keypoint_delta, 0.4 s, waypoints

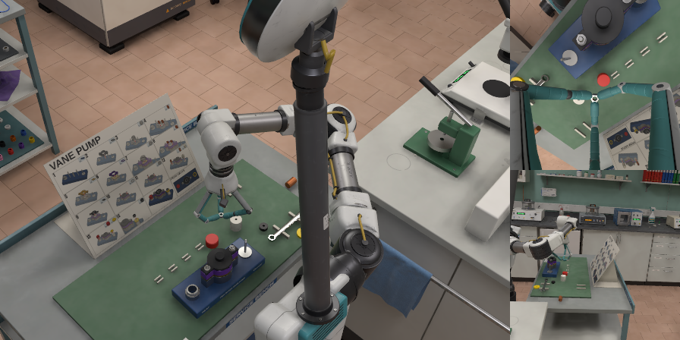R -35 1266 1035, 0 100 1, -92 0 40, 11, tips 0 -12 167, 10 6 167, -10 5 167. Camera 1375, 3 72 70, 100 -5 0

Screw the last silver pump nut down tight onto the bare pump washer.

R480485395496500520504500474t500501500i499499499m501499500
